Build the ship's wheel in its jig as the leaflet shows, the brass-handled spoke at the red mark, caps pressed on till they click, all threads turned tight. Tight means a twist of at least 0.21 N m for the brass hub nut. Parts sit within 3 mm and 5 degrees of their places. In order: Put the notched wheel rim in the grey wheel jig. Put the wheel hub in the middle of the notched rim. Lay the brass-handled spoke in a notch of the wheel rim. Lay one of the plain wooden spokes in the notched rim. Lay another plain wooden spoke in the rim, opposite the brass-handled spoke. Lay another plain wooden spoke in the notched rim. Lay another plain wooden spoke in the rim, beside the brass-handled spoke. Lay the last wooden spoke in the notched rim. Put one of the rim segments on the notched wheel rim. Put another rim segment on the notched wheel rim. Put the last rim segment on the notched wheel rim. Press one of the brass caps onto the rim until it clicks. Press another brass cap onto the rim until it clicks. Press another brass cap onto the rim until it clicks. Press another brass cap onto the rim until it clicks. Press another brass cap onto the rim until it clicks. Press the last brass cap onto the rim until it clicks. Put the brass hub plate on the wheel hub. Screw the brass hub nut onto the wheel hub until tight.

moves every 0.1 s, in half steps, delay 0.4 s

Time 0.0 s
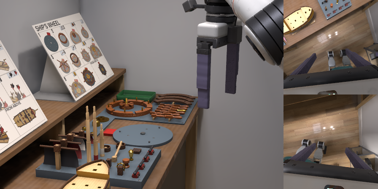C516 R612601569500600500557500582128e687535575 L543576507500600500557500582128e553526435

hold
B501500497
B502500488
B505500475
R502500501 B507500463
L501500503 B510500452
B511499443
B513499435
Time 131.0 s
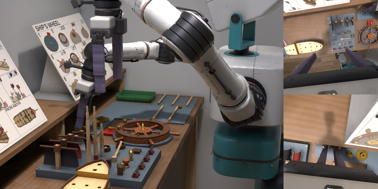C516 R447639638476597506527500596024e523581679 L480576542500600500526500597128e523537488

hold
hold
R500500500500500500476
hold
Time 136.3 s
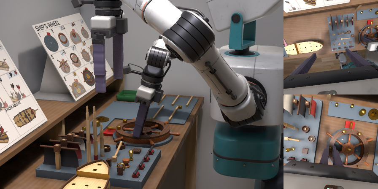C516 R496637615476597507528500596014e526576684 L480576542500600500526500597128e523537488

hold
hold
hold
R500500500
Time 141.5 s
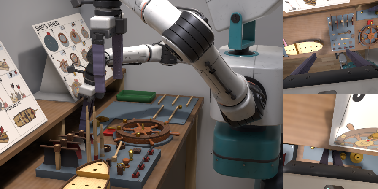C516 R448644649477597507527500596014e526583686 L480576542500600500526500597128e523537488

R504458502
R521438503
R545432504
R579448507
R608472511
R620488513
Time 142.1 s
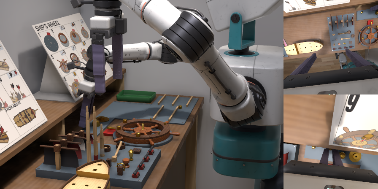C516 R449638649477597507527500596014e527579687 L480576542500600500526500597128e523537488

R625496514
R626502512
R626504512
R614508512
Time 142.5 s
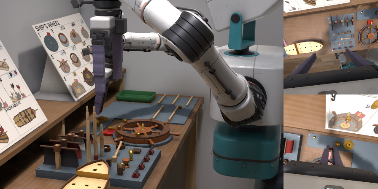C516 R468628651475597507527500596014e538576701 L480576542500600500526500597128e523537488

R597512510e551500532
R568520505e536502522
R540524502
R518520501
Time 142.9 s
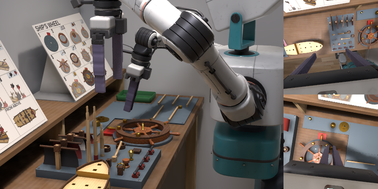C516 R494628654475597507527500596014e552577713 L480576542500600500526500597128e523537488

R504514500
R500508500
R500504500
R500502500
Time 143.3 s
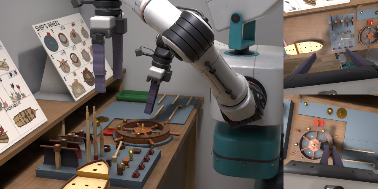C516 R507632655476597507527500596014e557577716 L480576542500600500526500597128e523537488

hold
hold
hold
hold
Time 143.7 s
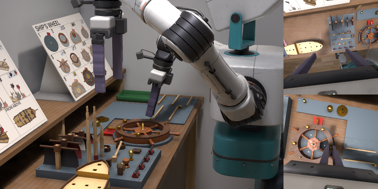C516 R507634655477597507527500596014e558578716 L480576542500600500526500597128e523537488

R503502499
R503506499
R503508499
R500508500
R500506500
R500506500
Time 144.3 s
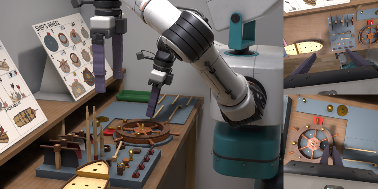C516 R508634655477597507527500596014e558578716 L480576542500600500526500597128e523537488

R500508500
R500508500
R500506500
R500504500
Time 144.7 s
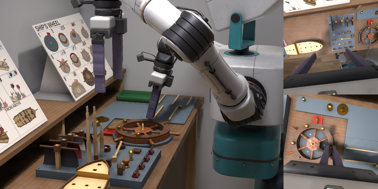C516 R508636655477597507527500596014e558579717 L480576542500600500526500597128e523537488

hold
hold
R500506500
R500512500
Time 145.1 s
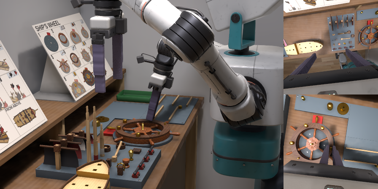C516 R508637655477597507527500596014e558580717 L480576542500600500526500597128e523537488

R500514500500500500500
R500516500
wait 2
R500506500
R502498501
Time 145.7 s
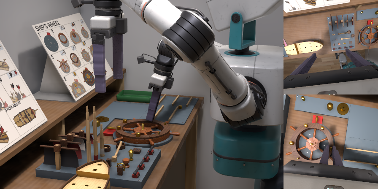C516 R508637655476597507527500596014e558580717 L480576542500600500526500597128e523537488

R500496500
R500496500
R500496500
hold
hold
